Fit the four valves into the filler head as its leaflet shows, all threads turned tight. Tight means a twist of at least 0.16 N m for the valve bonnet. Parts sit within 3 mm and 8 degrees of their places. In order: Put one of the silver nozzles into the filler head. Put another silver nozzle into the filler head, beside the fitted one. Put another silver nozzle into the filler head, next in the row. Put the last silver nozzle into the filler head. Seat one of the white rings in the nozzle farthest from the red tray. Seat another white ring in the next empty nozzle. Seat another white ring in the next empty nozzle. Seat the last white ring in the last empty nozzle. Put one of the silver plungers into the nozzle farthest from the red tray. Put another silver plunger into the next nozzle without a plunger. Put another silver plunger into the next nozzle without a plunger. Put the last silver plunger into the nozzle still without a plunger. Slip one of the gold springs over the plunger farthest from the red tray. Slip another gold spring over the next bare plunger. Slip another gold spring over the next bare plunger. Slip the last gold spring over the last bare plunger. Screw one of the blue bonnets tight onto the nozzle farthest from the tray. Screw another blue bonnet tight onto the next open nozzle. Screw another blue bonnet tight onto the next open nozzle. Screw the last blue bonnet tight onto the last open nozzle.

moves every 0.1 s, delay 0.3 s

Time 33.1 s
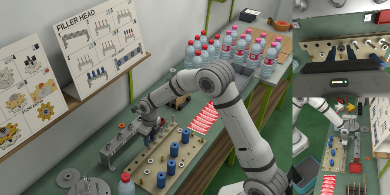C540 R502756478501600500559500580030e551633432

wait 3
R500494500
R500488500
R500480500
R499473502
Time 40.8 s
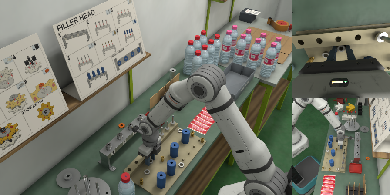C540 R503771463501600500559500580026e545636430

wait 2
R498488500
R494476500
R483463501
R472458502
R460458503
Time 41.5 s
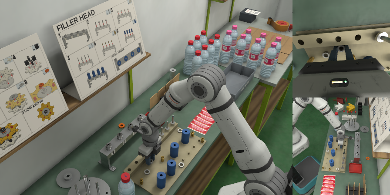C540 R503770463501600500559500580024e545635430

R453463502
R448468503
R446472504
R446476504
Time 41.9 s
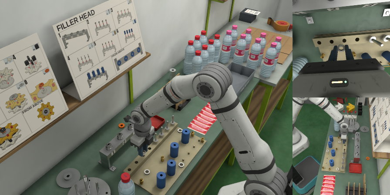C540 R493754464501600500559500580024e547631425

R447481503
R455487503
R466493502
R482497501
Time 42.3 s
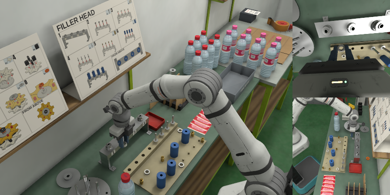C540 R471743465501600500559499580024e540636424

hold
hold
hold
hold
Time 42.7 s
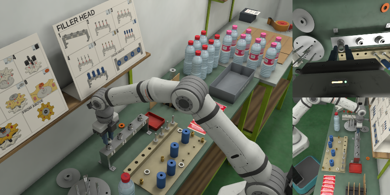C540 R457739466501600500560499580024e532644425

R500505500
R500510500
R500512500
R500509500
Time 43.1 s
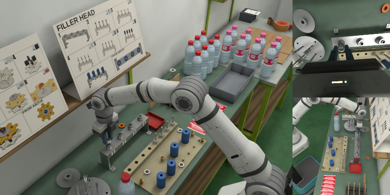C540 R457739466501600500559500580024e532644425

R501507500
R501505500
R500503500
R500501500
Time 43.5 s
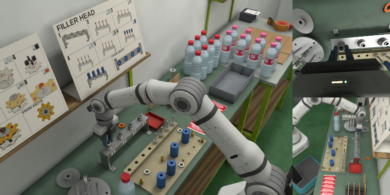C540 R457743466501600500559500580024e531645426

hold
hold
R500501500500500500516
hold
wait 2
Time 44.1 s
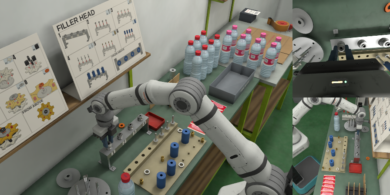C540 R457744466501600500559500580024e530645426

hold
hold
hold
hold
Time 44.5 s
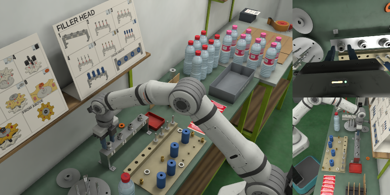C540 R457745466501600500559500580040e530645426

R503491499
R508486496
R519492491
R530507486
R540520482
R545527480
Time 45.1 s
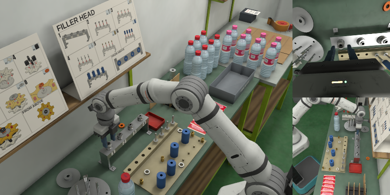C540 R459741465501600500559500580040e532643425

R548531479
R548533480
R548533481
R545532483
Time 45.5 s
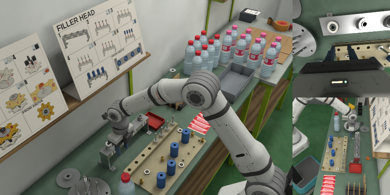C540 R475749458500600500559500580040e539636422

R537527486
R527520490
R515511494
hold
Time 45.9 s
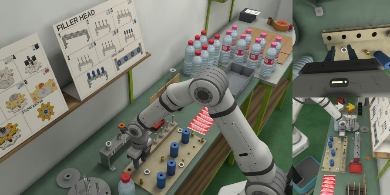C540 R493762450500600500559500580040e544632420

hold
hold
hold
R500505500
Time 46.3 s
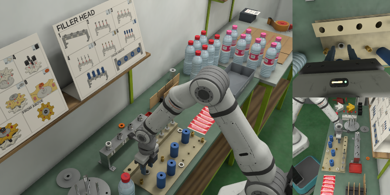C540 R499766448501600500559500580040e545631421

R500511500
R500513500
R500510500
R500505500
hold
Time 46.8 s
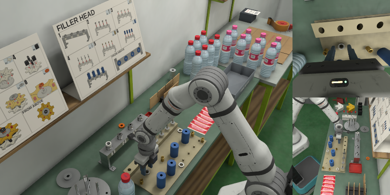C540 R499768448501600500559500580040e544632421

hold
R500500500500500500461
hold
hold
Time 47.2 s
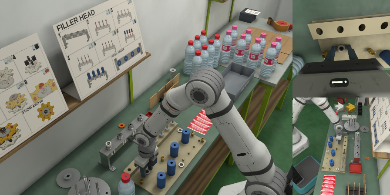C540 R499771448501600500559500580040e542634422

hold
hold
hold
hold
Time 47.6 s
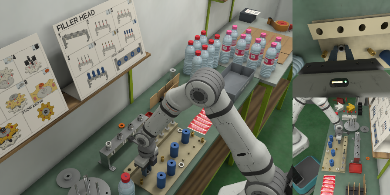C540 R499771448501600500559500580024e542634422

hold
R497490503
R493479508
R485468516
R478463524
R472461530
R470461533
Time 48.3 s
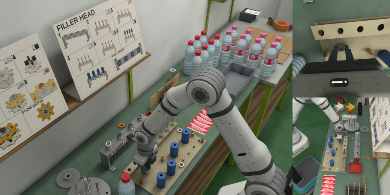C540 R498768449501600500559500580023e544633422

R468463534
R467467535
R466473537
R467478537
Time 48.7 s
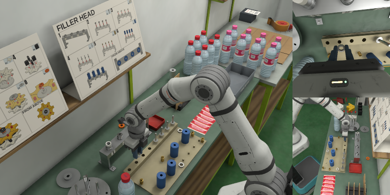C540 R487752460501600500559500580023e546632423

R472486531
R479492523
R489497513
hold
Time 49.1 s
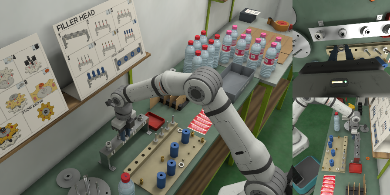C540 R474741475501600499559500580023e541638429

hold
hold
R500506499
R500511499
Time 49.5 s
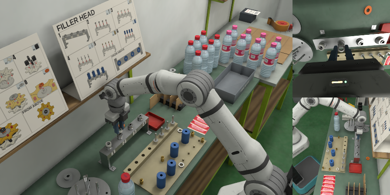C540 R468739481501600500559500580023e537642432

R500512500
R500509500
R500506500
R500505500
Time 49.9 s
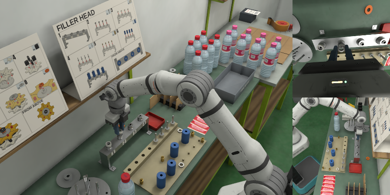C540 R468741481501600500559500580023e537643432

R500503500
hold
hold
R500501500500500500516
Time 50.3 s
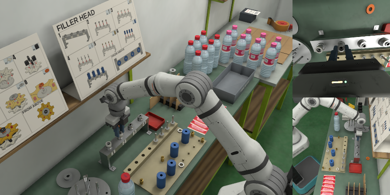C540 R468744481501600500559500580023e536644433

hold
hold
hold
hold
hold
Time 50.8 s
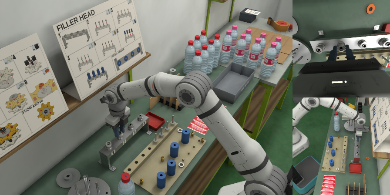C540 R468745481501600500559500580031e536644433

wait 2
R503491498500504500500
R508484495500507500500
R521487488500512500500
R535498481500515500500
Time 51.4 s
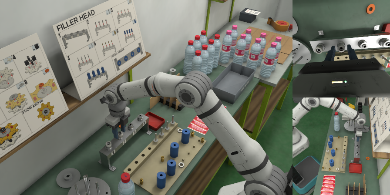C540 R468745481501600500560500580039e536644433

R546508477500520500500
R552513476500524500500
R555517478499526499500
R555519481499526499500
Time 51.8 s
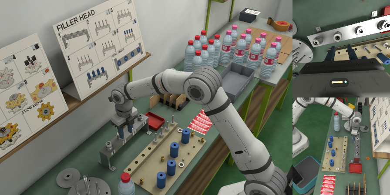C540 R478741475500600500573500569039e542637429

R556521483500525500500
R556523485500524500500
R556524487500519500500
R555525489500513499500
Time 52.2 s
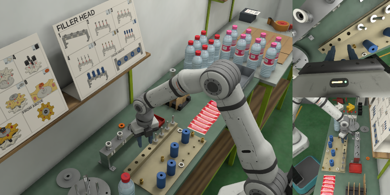C540 R500748467501600499592500539039e553628424

R553526489500507499500
R550526489
R540522489
R528517489
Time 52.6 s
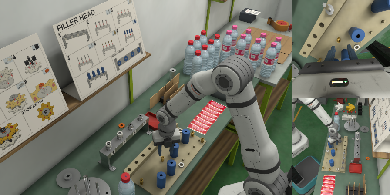C540 R522758461501600500599500516039e561624423

R514509492
hold
R501500500
hold
